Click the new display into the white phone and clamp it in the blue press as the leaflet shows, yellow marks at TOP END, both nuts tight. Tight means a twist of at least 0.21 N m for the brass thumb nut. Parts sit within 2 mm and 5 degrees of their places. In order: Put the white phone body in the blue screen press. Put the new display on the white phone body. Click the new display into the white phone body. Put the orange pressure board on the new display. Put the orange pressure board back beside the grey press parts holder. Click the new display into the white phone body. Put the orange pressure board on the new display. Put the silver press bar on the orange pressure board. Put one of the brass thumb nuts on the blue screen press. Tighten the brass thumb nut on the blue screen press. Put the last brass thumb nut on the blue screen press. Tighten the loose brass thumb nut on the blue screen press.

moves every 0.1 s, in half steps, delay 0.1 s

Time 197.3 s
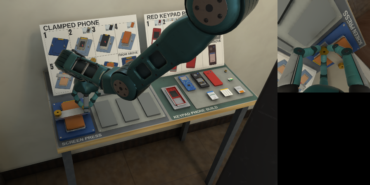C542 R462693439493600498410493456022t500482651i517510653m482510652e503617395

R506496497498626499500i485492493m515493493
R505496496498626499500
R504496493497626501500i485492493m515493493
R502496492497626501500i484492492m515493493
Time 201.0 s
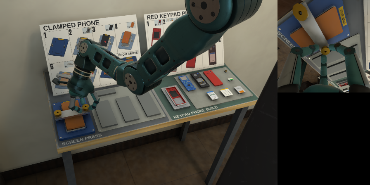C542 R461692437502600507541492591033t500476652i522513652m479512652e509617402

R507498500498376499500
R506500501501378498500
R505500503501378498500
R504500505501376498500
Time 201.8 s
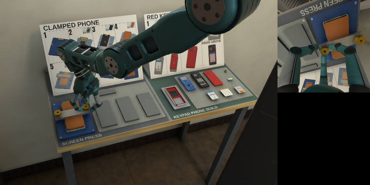C542 R463692438492600501403492524035t500474652i523513652m478513652e499612401

R499500506503376499500
R499500506503376499500
R497500505503376499500
R495500504502376501500
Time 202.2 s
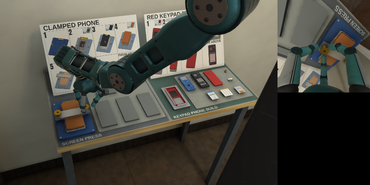C542 R463692439494600496414492450035t500474653i523513652m478513652e503617395

R494500503502376501500
R495500501502376501500
R495502501501378503500
R496502500501382503500
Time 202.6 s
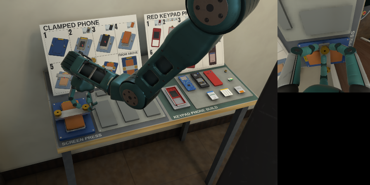C542 R462692439501600492495492400035t500474653i523513652m478513652e515625387

R497502498501394503500
R499502495501420503500
R501504494501448503500
R502502497501476503500
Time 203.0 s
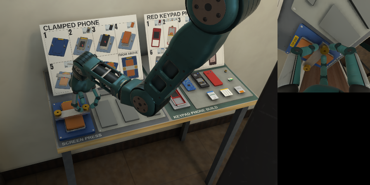C542 R462692439505600494558493419035t500474653i523513652m478513652e520627385

hold
R500500500500500500500
hold
Rt500505500i497498500m503499501
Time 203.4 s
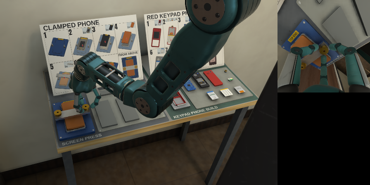C542 R462692439504600495563493423035t500474653i523513652m478513652e520627385

R501502498500502500500t500506500i496498500m503498501
R501502498500506500500t500506500i496498500m504498500
R501502498500510500500t500506500i496498500m505497500
R502500501500514500500t500501500i496497500m505497500
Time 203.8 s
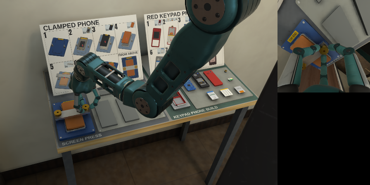C542 R462693438504600495561493421027t500479653i520511653m481511653e520627385

R500500500500520500500t500500499i499500500m505497500
R502500501500532500500t500505498i496498498m504498498
R500500504500552500500t500510496i492496496m508495495
R500500507498574499500t500512496i490494495m509494494
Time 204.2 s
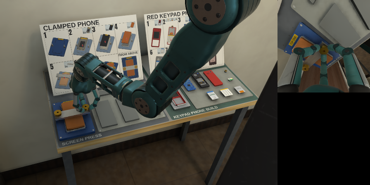C542 R462693438503600494545493411024t500480653i518511653m483510653e519627385

R501498505498598499500t500510496
R504498505500616500500t500510496i490494495m511493494
R505498503501624498500t500511495i488493494m513492493
R506496501501626498500i487492493m515491492
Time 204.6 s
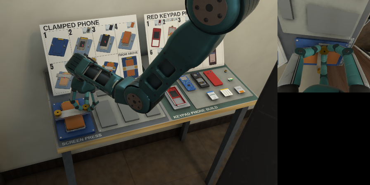C542 R462693439497600493475492403022t500482653i518510652m483510653e511623389

R507498500500626500500t500511495
R507498500500626500500
R506498497498626499500
R506496494497626498500
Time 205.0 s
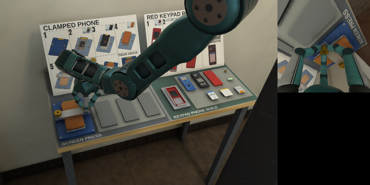C542 R462693439493600497415492449022t500482652i518510652m483510652e504618394

R504496493496626500500
R504498493497626501500
R502498492497626501500
R501496491497626501500
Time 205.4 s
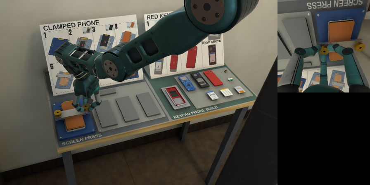C542 R463693438493600505411492544022t500482652i518510652m483510652e498609405

R499498490496626502500
R496498491496626502500
R495498493496626502500
R494498494498626503500
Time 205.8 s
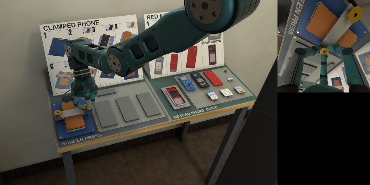C542 R462693438500600508478492597022t500482652i518510652m483510652e504612406

R491498495500628504500
R491498495500628504500
R492498498500626504500
R491498499500626504500
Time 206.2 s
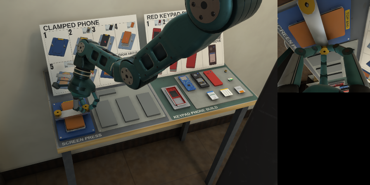C542 R462693438506600506563491577022t500483652i518510652m483510652e513620399

R492496502500626504500i485493493m515492492
R492496502502626504500
R495498504502622504500i485493493m515492492
R498498503502612504500i485493493m515492492
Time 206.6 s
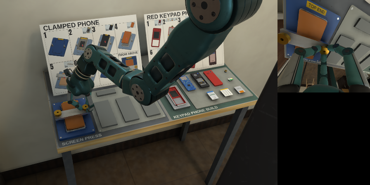C542 R461693438509600499600491500022t500482652i518510652m483510652e520626390

R499498502502586504500i485493493m515492492
R503500499503560502500i486493493m515492492
R503500499502532501500i485493493m515492492
Rt500509496i488495494m513494493
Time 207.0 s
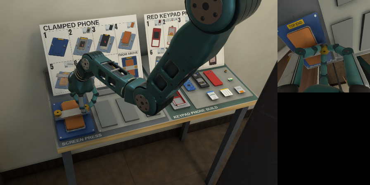C542 R462693439506600496585493447022t500482653i518510652m484510652e521627386

Rt500510496i486494494m514493493
Rt500508497i490496496m511495495
Rt500506498i492497497m508496496
R501500498500496500500t500502499i497499499m503499499
R500500500500490500500t500500499i501500500m499500500
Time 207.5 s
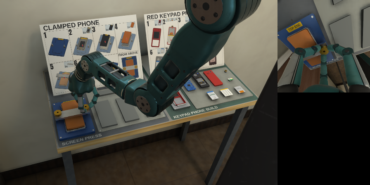C542 R462693438506600496584493446022t500481653i518510652m483510652e521627386

R500498500500478500500t500499500
R498498499502464501500t500498500i501501500m498501500
R496496500501440503500t500498500i502501500m498501500
R496496500499416502500t500494500i504502500m496502500
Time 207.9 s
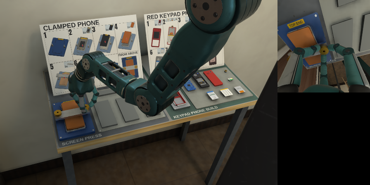C542 R462693438506600498593494464027t500479653i520512653m482511653e521627387

R496496500499396502500t500495500i504503500
R497496498499388502500
R499498497499382502500i500500499
R502498497500382500500i499499500
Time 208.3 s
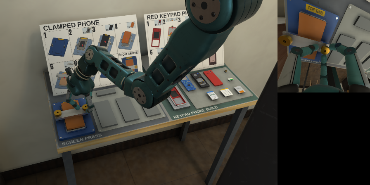C542 R461692438505600502593494536036t500474653i524514653m478513653e517623395

R502500497500382500500
R504500498500382500500
R505500499498382499500
R504498500498382499500
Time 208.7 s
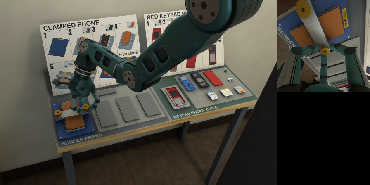C542 R462692437501600506535494593035t500474653i523513653m478513653e509616404

R503498502500384500500
R502500504501388498500
R500502504501412498500
R497502505499440497500
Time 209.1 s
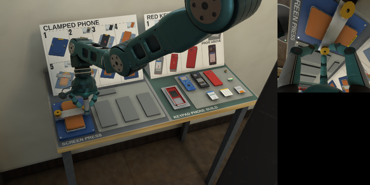C542 R462692438497600505457494590035t500474653i523513653m478513653e499607408

R498502503500470500500
R499500502500490500500
hold
hold
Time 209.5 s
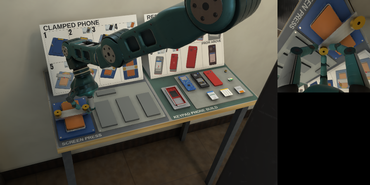C542 R462693438496600504440495580035t500474653i523513653m478513653e497604410

R499500502500502500500t500504500i497498500m503498500
R499500502500506500500t500506500i495497500m505497500
R499500502500510500500t500506500
R501502498500512500500t500506500i495497500m505497500
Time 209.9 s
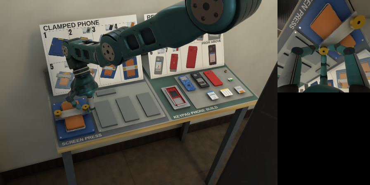C542 R462693438497600504443495582028t500478653i520511653m481511653e496604410

R501500498500518500500t500502500i495497500m501500500
R501500498500528500500t500501499i497499499
R499500497500552500500t500513494i485491492m516491492
R499500497500572500500t500522488i475486483m527484482
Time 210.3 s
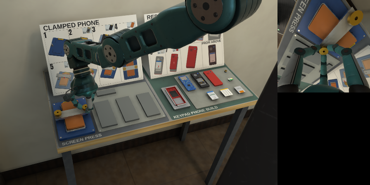C542 R462693438498600505457495590024t500480653i517510653m481511653e499607409

R499500497500584500500t500524487i472484480m531482478
R499498497499586502500t500525486i469482477m534481475
R498498499497586501500t500524487i470483479m532481477
R498498499497586501500t500524486i469483477m533481476
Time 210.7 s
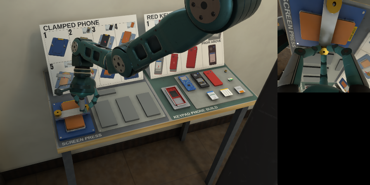C542 R462693438501600505515495599020t500483652i516509652m483510653e507614406

R498498499499586502500t500527484i466481474m536479472
R498498499501586503500t500528483i465480472m537479470
R498498499499586502500i465481472
R498498499499586502500i465481472
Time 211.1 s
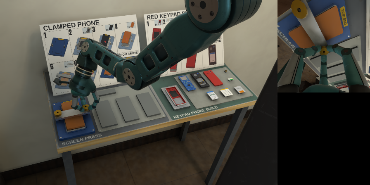C542 R462693438503600503569496573020t500483652i516509652m483510652e515621400

R498498499502586501500
R498498499502586501500
R497498501502588501500
R497498501502588501500i465481472m537479470
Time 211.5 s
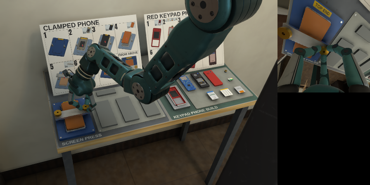C542 R462693439504600500598496521020t500483652i516509652m483510652e520626392

R497498501502588501500i464481472m537479470
R504498500500586500500t500525485i464481471m537479470
R506500497500572500500t500522486i464481471m539479469
R510500494501554498500t500520488i463481471m540478469
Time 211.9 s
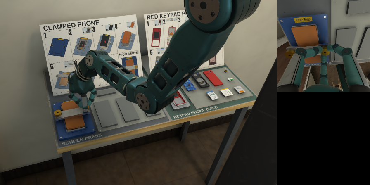C542 R460693440502600498593498463016t500492648i517510652m481511653e522628387

R513502489502530497500t500513491m539478470
hold
Rt500516489m537479471
hold
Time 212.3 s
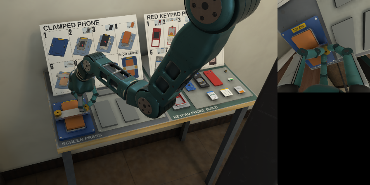C542 R461692439501600499585498447015t500493647i518510653m482510653e523628385

R500502500500500500500t500517488i465480473m534480474
Rt500518487i465480472m534480472
hold
hold
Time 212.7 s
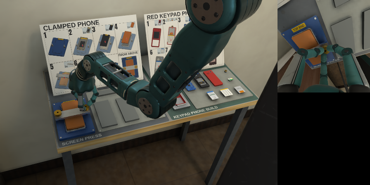C542 R461691439501600499584499446013t500492648i516509652m484509651e523628385

R500500500500500500500
hold
hold
hold
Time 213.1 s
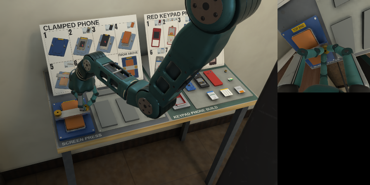C542 R461691439501600499584498446013t500492648i516509652m484509652e523628385

hold
R501504498500500500500t500514490i469482477m531482477
R505508496499500497500t500501497i484491490m516491490
R507510495t500486503i502501499m498501499
Rt500481505i508504501m492505501
R507510495t500481505i509505501m490506501
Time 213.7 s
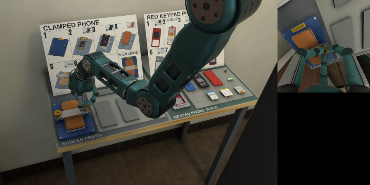C542 R461692439502600499584498446018t500486649i516510651m484509651e523628385

Rt500491502i510506502m489506502
Ri505503501m496502501
Ri500500501
Ri498499500m502499500
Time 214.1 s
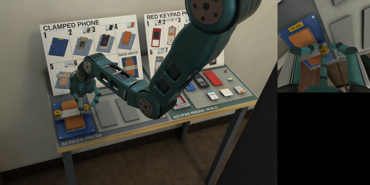C542 R462693438502600498584497446041t500472652i526515652m474515652e523628385

hold
R500498500500496500500
R500496500500488500500
R500496500500474500500
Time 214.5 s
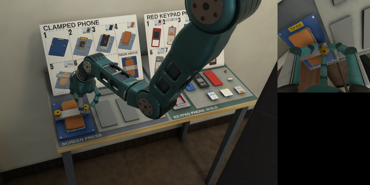C542 R462693438502600498585497448039t500472652i524514652m476514652e523628385

R499498502500456500500
R497500501500436500500
R497500498500416500500
R498500499500412500500
